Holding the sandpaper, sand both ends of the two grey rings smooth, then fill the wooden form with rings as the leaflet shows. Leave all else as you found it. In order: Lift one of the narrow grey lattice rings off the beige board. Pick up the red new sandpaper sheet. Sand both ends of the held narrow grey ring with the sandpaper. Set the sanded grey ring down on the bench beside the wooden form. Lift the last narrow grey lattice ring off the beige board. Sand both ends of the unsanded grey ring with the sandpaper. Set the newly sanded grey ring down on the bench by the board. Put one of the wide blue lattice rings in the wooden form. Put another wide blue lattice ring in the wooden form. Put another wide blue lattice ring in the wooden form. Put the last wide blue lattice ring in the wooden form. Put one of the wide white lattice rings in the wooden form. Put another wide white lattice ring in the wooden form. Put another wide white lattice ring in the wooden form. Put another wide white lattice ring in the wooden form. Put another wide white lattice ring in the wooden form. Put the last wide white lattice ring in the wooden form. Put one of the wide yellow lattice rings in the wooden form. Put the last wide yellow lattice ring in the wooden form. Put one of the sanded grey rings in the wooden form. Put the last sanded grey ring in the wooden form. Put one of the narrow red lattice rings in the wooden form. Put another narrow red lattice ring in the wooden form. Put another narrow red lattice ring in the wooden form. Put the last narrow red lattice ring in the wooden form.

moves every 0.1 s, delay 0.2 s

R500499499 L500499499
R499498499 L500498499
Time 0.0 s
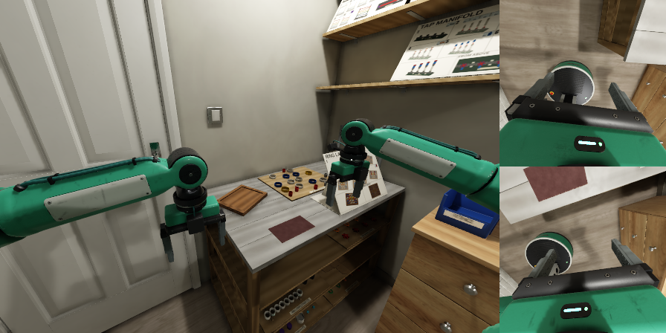C521 R574575373500600500591500541110e636548309 L467587334500600499591500541110e388542286

R499495498e499495501 L499495498e501497501
R499490498e499491501 L499491498e500493500
R500486498e499487501 L499487498e501488501
R500483499e499483501 L500484499e501485501
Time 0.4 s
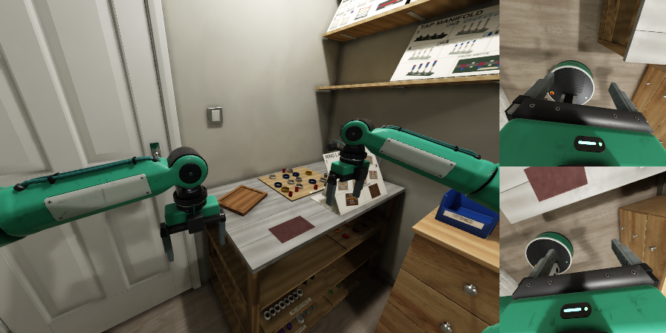C521 R574575373500600500591500541110e636547309 L467586334500600499591500541110e388542286

R500480499e499480501 L500480499e501482501
R499477499e499478501 L500477499e501480501
R499473498e498476502 L499473498e501477501
R500472498e499475501 L499473498e501476501
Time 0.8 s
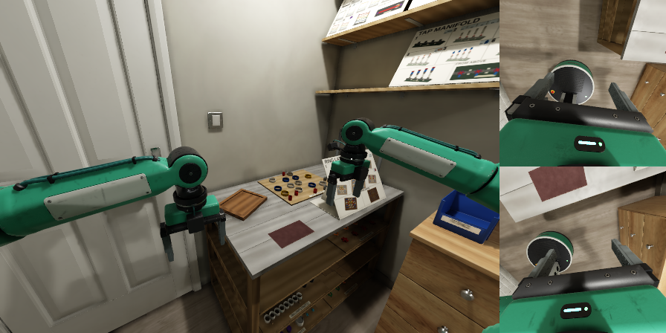C521 R574574373500600500591500542110e636547309 L467586334500600499591500541110e388542286

R500474498e499475501 L500475499e501477501
R500476499e499475501 L500476499e501478501
R499475499e499475501 L500475499e501478501
R499475499e499476501 L499476498e501478501
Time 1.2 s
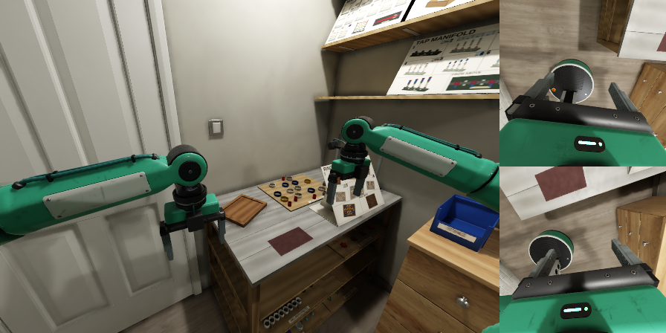C521 R574574373500600500591500541110e636548309 L467585334500600499591500541110e388543286

R499475498e499476501 L499476498e501478501
R500476498e499477501 L499477499e501478501
R500476498e499476501 L500476499e501478501
R500478499e499476501 L500478498e501479501
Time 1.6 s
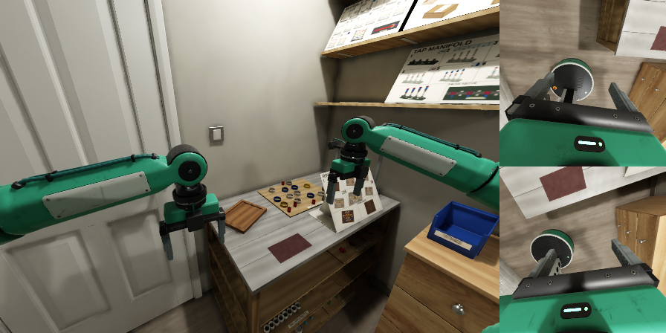C521 R574573373500600500591500542110e636548309 L467585334500600499591500541110e388543286

R499477499e499476501 L500477498e501479501
R499477498e499477501 L499478499e501479501
R499476498e499477501 L499476499e501478501
R500475498e499476501 L500476498e501478501
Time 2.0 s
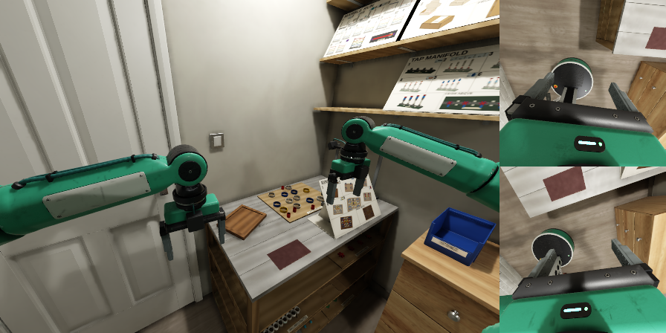C521 R574574373500600500591500541110e636548309 L467585334500600499591500541110e388543286

R500476499e499476501 L500477498e501478501
R499477499e499477501 L500477498e501479501
R499478498e499478501 L499478499e501480501
R499477498e499477501 L499477499e501479501
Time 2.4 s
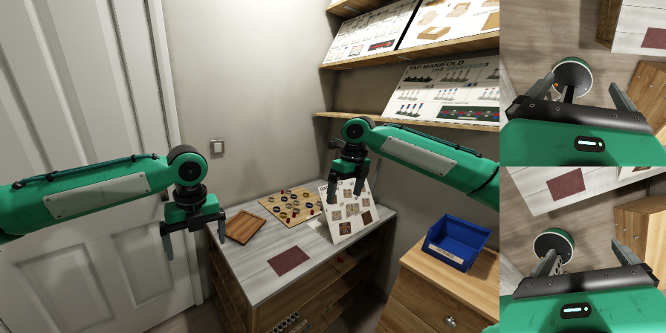C521 R574574373500600500591500542110e636547309 L467585334500600499591500541110e388542286

R500476498e499477501 L499477499e501479501
R500476498e499477501 L500477498e501479501
R499477498e499477501 L500478498e501479501
R499477499e499476501 L500477498e501478501
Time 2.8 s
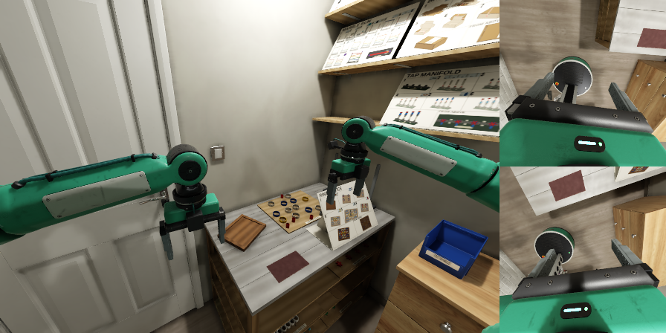C521 R574573373500600500591500541110e636548309 L467585334500600499591500541110e388543286

R499476499e499476501 L499476498e501478501
R500476498e499476501 L499477498e501479501
R500477498e499477501 L499477499e501479501
R499478498e499477501 L499478499e501479501
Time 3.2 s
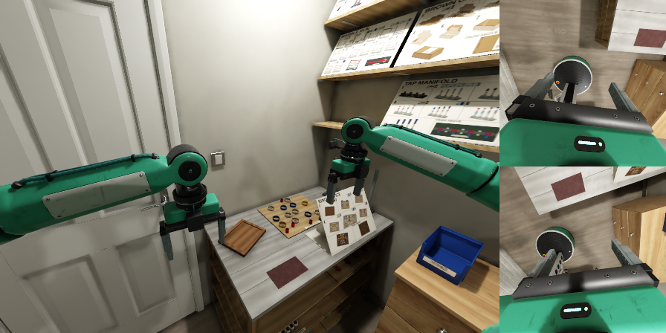C521 R574573373500600500591500541110e636547309 L467585334500600499591500541110e388542286

R499477498e499477502 L500477498e501479501
R499477498e499477501 L500478498e501479501
R500480498e499478501 L499481498e501481501
R500485498e500481501 L499485498e500484501
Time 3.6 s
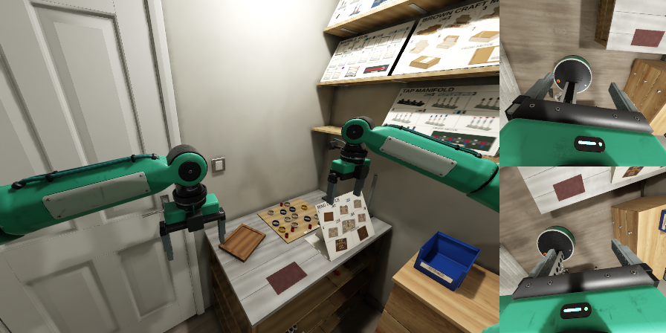C521 R574574373500600500591500541110e636548309 L467585334500600499591500541110e388543286

R499489499e499486501 L499489498e501489502
R499493499e499491501 L499493499e501494501
hold
hold
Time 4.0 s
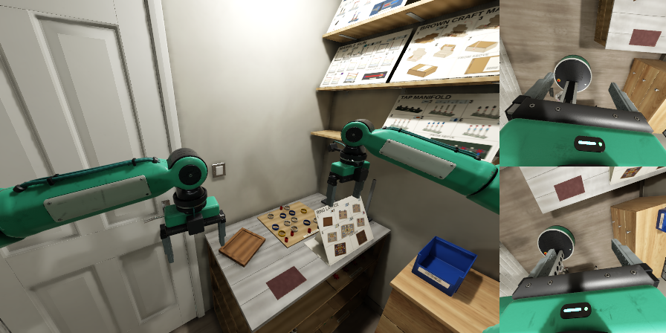C521 R574575373500600500591500542110e636548309 L467587334500600499591500541110e388543286

L500498498
hold
hold
hold
R499498498 B500496503
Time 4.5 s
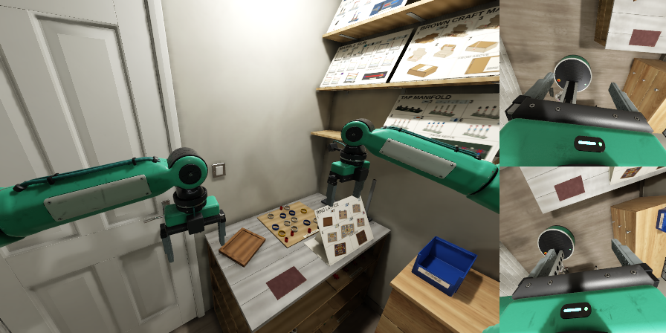C521 R574575373500600500591500541110e636548309 L467587334500600499591500541110e388542286

B501489507
B501482512
B502476517
B503470521
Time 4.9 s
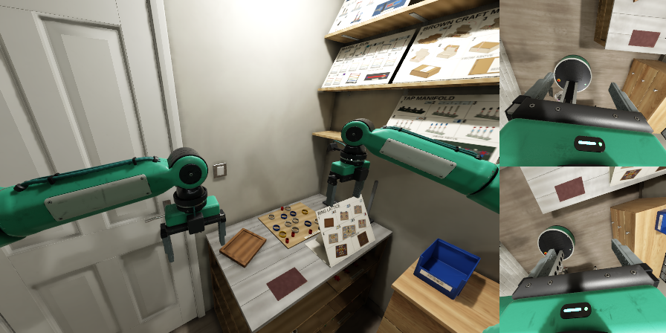C521 R574575373500600500591500542110e636548308 L467587334500600499591500541110e388542287

B503463525
B504457529
B504453533
B505448536
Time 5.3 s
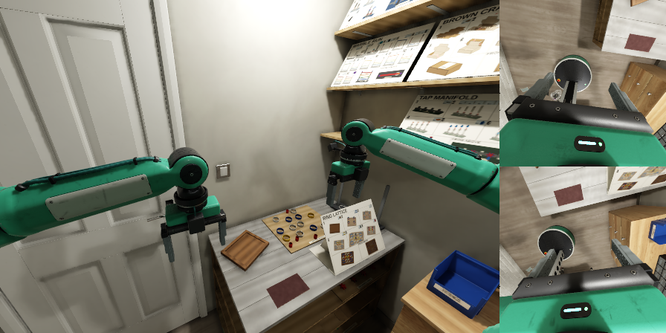C521 R574575373500600500591500541110e635548306 L467587334500600499591500541110e387542287

B506444539
B507440542
B507436544
B506434546
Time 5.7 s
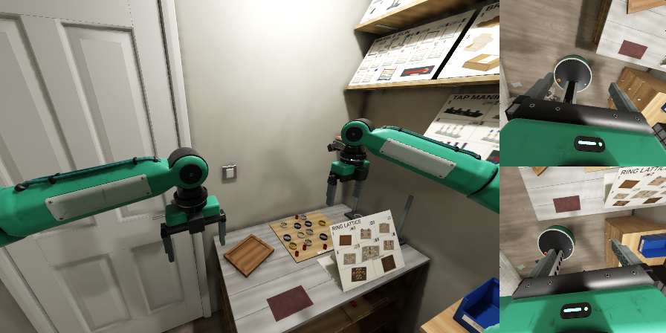C521 R574575373500600500591500541110e636548309 L467586334500600499591500541110e388542287

B507433546
B507431547
B507431547
B507432548
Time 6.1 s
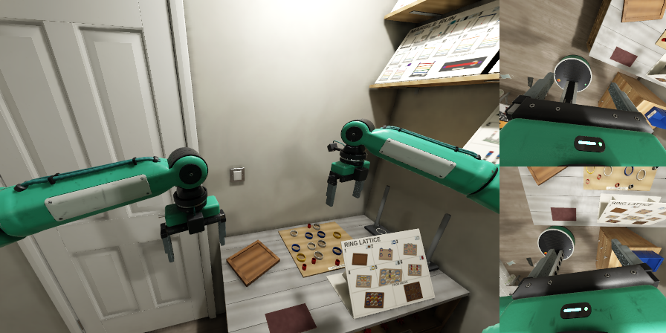C521 R574575373500600500591500541110e634547305 L467586334500600499591500541110e386542287

B508433547
B507435545
B507437544
B506439542
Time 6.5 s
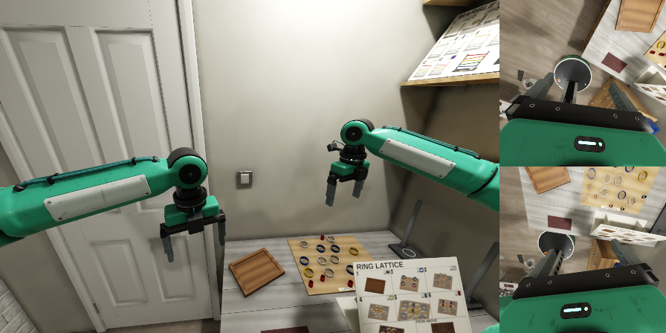C521 R574575373500600500591500541110e634547305 L467587334500600499591500541110e386542286

B506443539
B505448536
B505453533
B504458529
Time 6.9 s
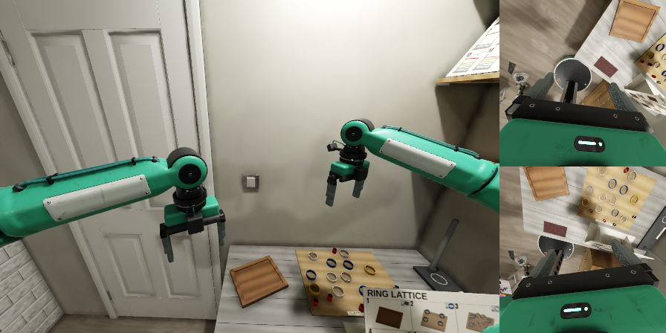C521 R574575373500600500591500541110e634547306 L466587333500600499591500541110e385542286

B503463525
B502469521
B502476517
B501483512
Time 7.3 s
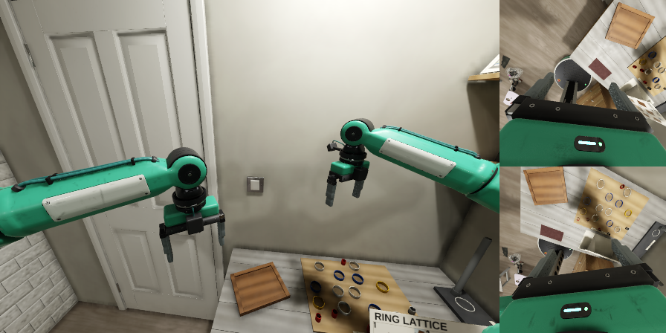C521 R574575373500600500591500542110e635547308 L466587333500600499591500541110e387542285

B501489508
hold
hold
hold
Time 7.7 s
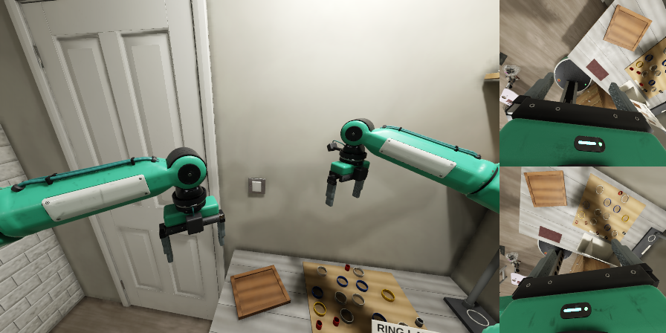C521 R573575373500600500591500542110e635547308 L466586333500600499591500541110e387542286

hold
hold
hold
hold
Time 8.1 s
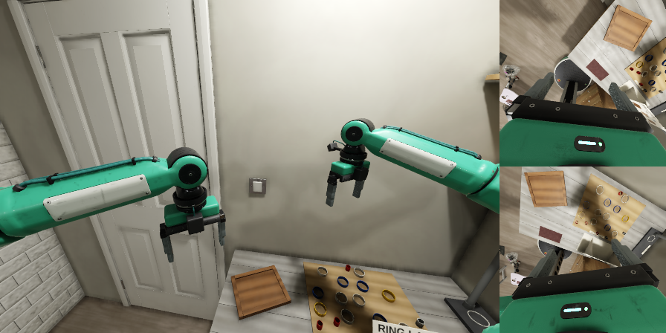C521 R574575373500600500591500542110e636547309 L467586334500600499591500541110e388542286

hold
R500500498 L499501498500501500497
R505506497499498499500 L502508497502503499500
R512515496498497498492e503514500 L506518496504507499491
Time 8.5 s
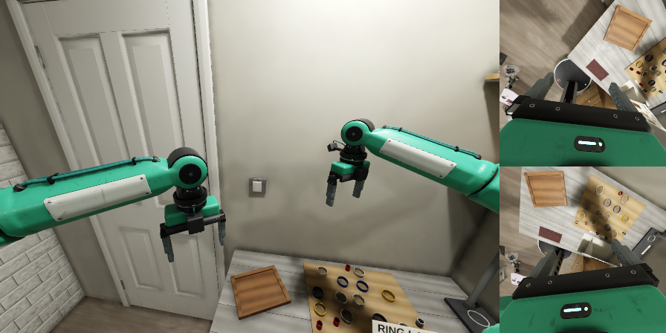C521 R574576373500600500591500542110e636548309 L467587334500600499591500540107e388542286

R521527494496495496500 L509530494507511498500
R529536493495492494493 L511539493508515497493
R533541493495491493500 L512544492509517497500
R534543492494491492494 L513545492510517497492
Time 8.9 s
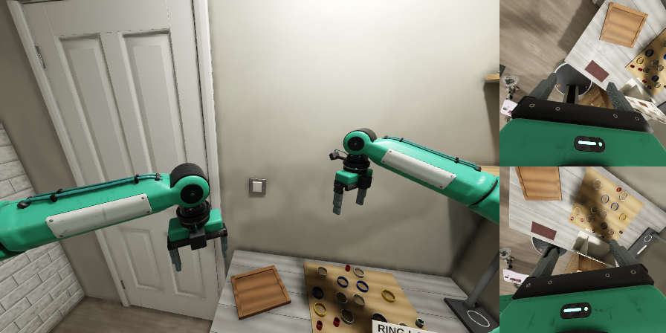C521 R582586371505600495587498548096e639556306 L470599332503600507596495527093e385550287

R534544492494491492500 L513545492510517497500e495526500
R535544492494490493494 L513545492510517497493
R536544492494490493500 L514545492510517496500
R536543492494491493494 L514545491509517496493
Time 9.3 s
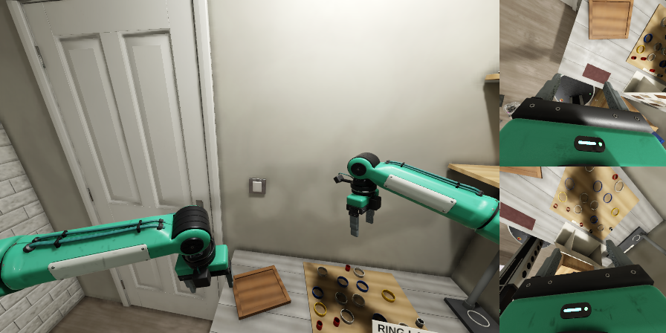C521 R597605369517598488580494560084e643565301 L476618330510598520599489501078e383561287

R535543492495491492500 L513544491509517497500
R534543493495491492493e505504492 L513544492510517497493e498530498
R535543493494490493500e503500494 L514544492510517497500e500530497
R535544493494490493494e501499497 L514544491510517497492e500531496
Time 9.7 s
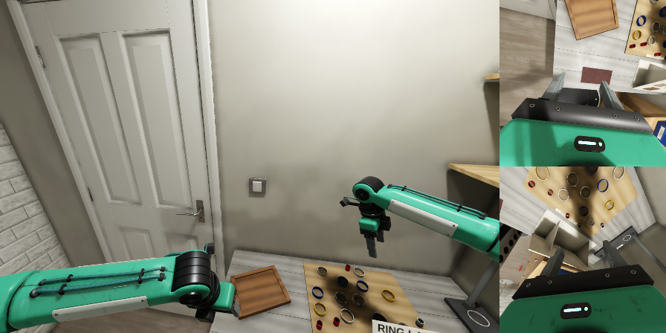C521 R614626366530594482569492572071e645570296 L483640326522593530595486471064e382575286

R535543493495491493500e500499499 L514545490509517496500e500533494
R535542493495491492494 L514544491509517496493e501533493
R535542493495490492500 L514545491510517497500e503533493
R535542494494490493494 L514544491510516497493e504532493
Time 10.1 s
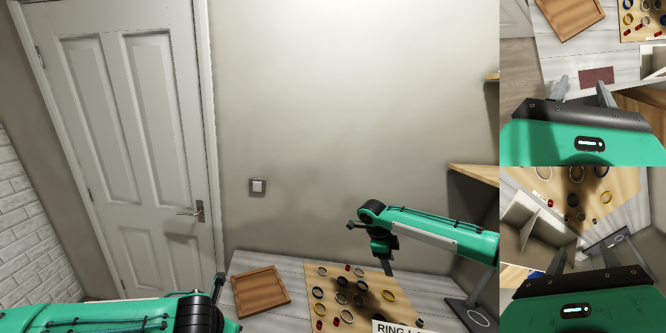C521 R629645364542588479557492582059e645570295 L489659323535587535584488447049e382588283

R535543494494491493500 L514544490510517497500e505531492
R535543494495491493494 L514544490510517497493e506530492
R535542494495490493500 L514544490510517497500e508528493
R535542494494490493493e489505520 L514545491509516497495e504516497
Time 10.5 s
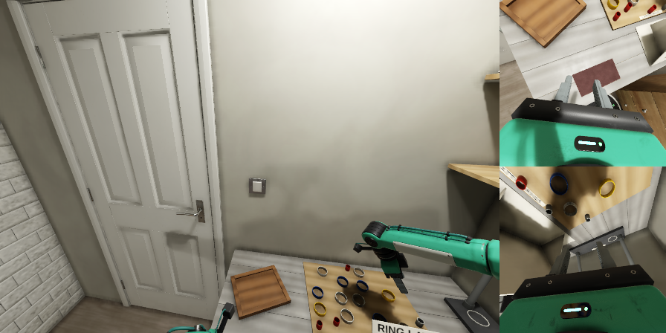C521 R644664362554581478545494589047e643569299 L495678320547580536568494427035e384601280

R534542494495490493500e487510522 L512544492508514497500e511527493
R536547493494490493496e484516525 L509542493507512498500
R532547494495491493500 L505534494
R523541497496493495500 L501523498501502499500
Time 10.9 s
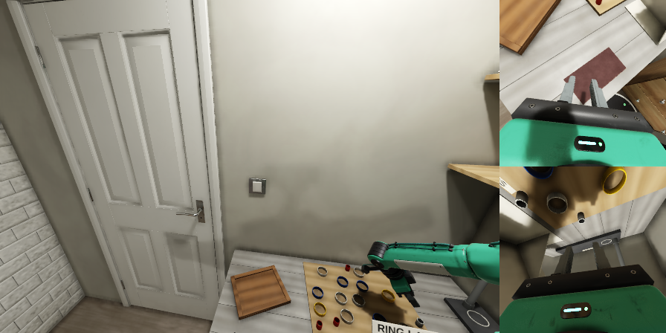C521 R657680360563575479533498594036e639573308 L500695317556575535553499415030e388612277

R513533497498496497500e484520518 L500512499
R505522498e489516511
R500510498e494509506
R499502499
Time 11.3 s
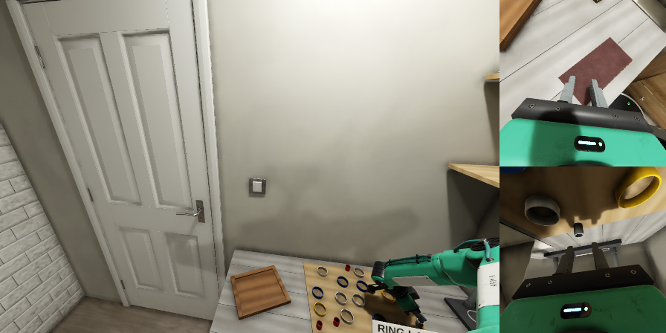C521 R664695359568570480527500596036e632581315 L500701316558574534551500414030e390617275

hold
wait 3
R499497498 L499498498
hold
hold
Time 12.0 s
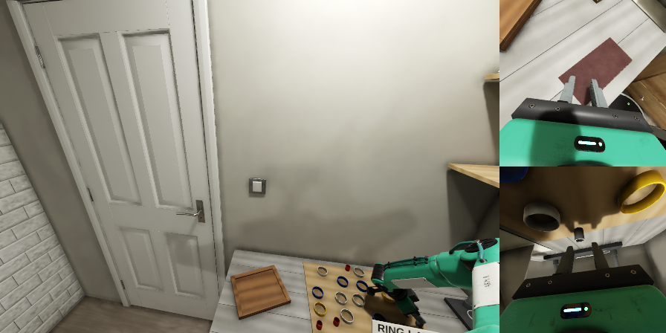C521 R663696359568571481527500596036e632581315 L500701316558574534551500414030e389617275

hold
R501507498 L500507500
R502515496500499500500 L501513501501501500500
R503519496 L501516501
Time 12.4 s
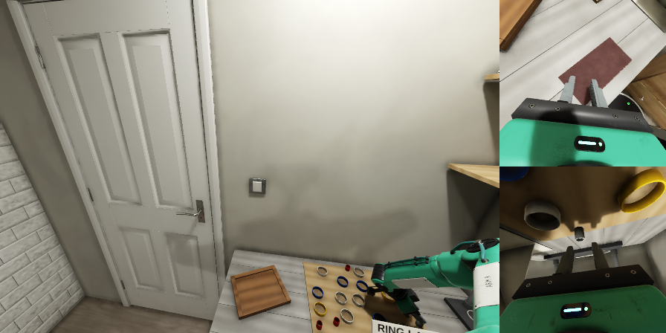C521 R664697359568571481527500596036e632581316 L500702317558574534552500414030e390617275

R502517496 L501514501
R501510496 L500509500
R500503498
hold
